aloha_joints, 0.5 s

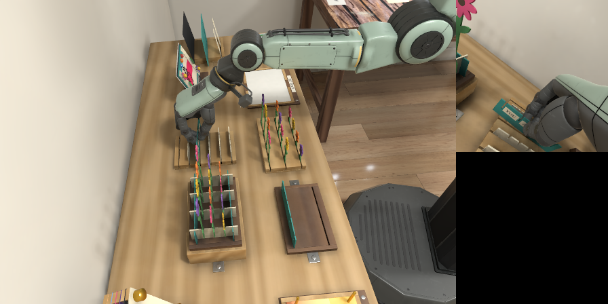R joints -11 28 64 4 -52 -7, 763 161 66, 5 1 -100, 96 28 5, 0, tips 19 48 148, 30 65 149, 8 63 150, -13 49 75. Torso joints 740. Base. Camera 532 702 658, 18 -63 -75, -98 -21 -6
[-0.185, 0.494, 1.112, 0.078, -0.909, -0.123, 0.00, 0.019, 0.048, 0.148, 0.030, 0.065, 0.149, 0.008, 0.063, 0.150, -0.013, 0.049, 0.075, 0.740, 0.000, 0.000, 0.000]

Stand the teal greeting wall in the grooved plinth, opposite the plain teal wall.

[-0.258, 0.378, 1.531, 0.031, -1.212, -0.016, 0.00, 0.021, 0.062, 0.143, 0.029, 0.059, 0.147, 0.007, 0.056, 0.146, -0.013, 0.050, 0.069, 0.740, 0.000, 0.000, 0.000]
